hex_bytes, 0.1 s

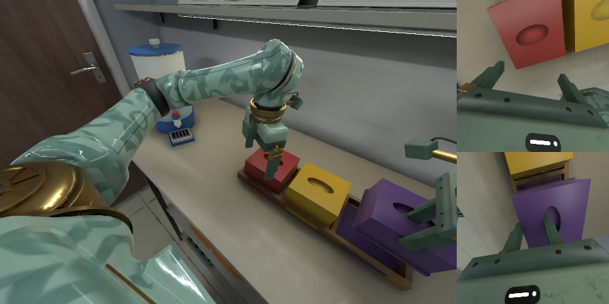R 316 288 111, -1 100 8, 66 -5 75, 42. L 77 297 296, 0 100 -1, 30 -1 -95, 110. Base. Head 42 43. Camera 412, 0 68 73, 100 0 0

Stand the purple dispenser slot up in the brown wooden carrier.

80A7FD85C800800800AFC800800800800800800000800800800800800
